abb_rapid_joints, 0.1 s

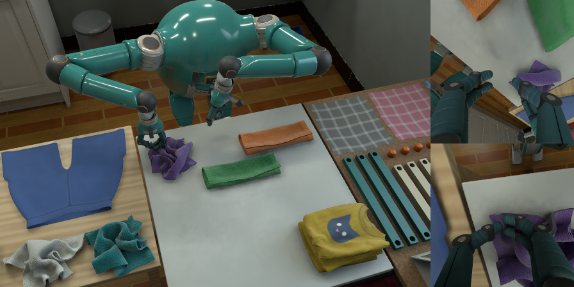R joints 112 103 -77 139 99 -80 -25, 370 -289 796, 0 0 -100, 7 100 0, 0, tips 0 -8 141, 12 9 144, -12 9 143. L joints 135 43 -72 112 -73 81 59, 385 -66 900, -1 -21 -98, 76 -64 13, 32, tips 0 25 145, 12 -24 146, -12 -24 146. Torso joints 304. Base. Camera 1299 -354 1993, -58 19 -79, 28 96 2
T_ROB_R: MoveAbsJ [111.7,103.4,-77.1,138.6,99.3,-79.8,-24.7], vmax, fine, tool0;
T_ROB_R: g_MoveTo 0.0;
T_ROB_R: Set_thumb [0.0,-7.6,141.2];
T_ROB_R: Set_index [11.5,8.9,143.8];
T_ROB_R: Set_middle [-11.5,8.8,143.3];
T_ROB_L: MoveAbsJ [134.8,43.4,-71.7,111.7,-72.9,80.8,58.7], vmax, fine, tool0;
T_ROB_L: g_MoveTo 32.4;
T_ROB_L: Set_thumb [0.0,25.3,145.2];
T_ROB_L: Set_index [11.5,-24.2,146.4];
T_ROB_L: Set_middle [-11.5,-24.3,146.4];
Set_torso [304.3];
Set_base [0.0,0.0,0.0];

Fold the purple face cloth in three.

T_ROB_R: MoveAbsJ [111.5,102.9,-77.2,138.5,99.0,-79.7,-24.4], vmax, fine, tool0;
T_ROB_R: Set_thumb [0.0,-1.6,139.2];
T_ROB_R: Set_index [11.5,3.3,142.3];
T_ROB_R: Set_middle [-11.5,4.4,142.1];
T_ROB_L: MoveAbsJ [134.8,43.4,-71.7,111.6,-72.9,80.8,58.7], vmax, fine, tool0;
T_ROB_L: g_MoveTo 32.1;
T_ROB_L: Set_thumb [0.0,24.9,145.4];
T_ROB_L: Set_index [11.5,-24.2,146.5];
T_ROB_L: Set_middle [-11.5,-24.4,146.5];
